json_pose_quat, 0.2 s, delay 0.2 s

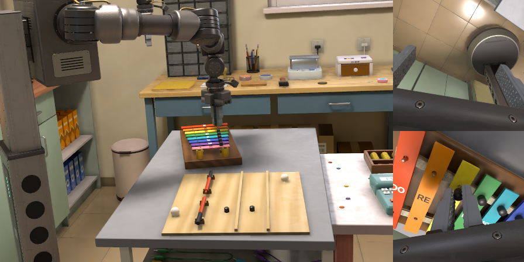R 573 -113 882, 0 0 -100, 28 -96 0, 12. L 498 308 1156, 0 0 -100, -34 -94 0, 110. Base. Camera -385 -1871 1413, 43 86 -27, 89 -46 -7
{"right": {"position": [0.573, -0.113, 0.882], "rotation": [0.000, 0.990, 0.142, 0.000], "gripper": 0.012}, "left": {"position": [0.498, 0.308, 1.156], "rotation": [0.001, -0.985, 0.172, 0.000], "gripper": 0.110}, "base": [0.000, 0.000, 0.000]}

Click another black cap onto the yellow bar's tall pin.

{"right": {"position": [0.573, -0.112, 0.868], "gripper": 0.000}}
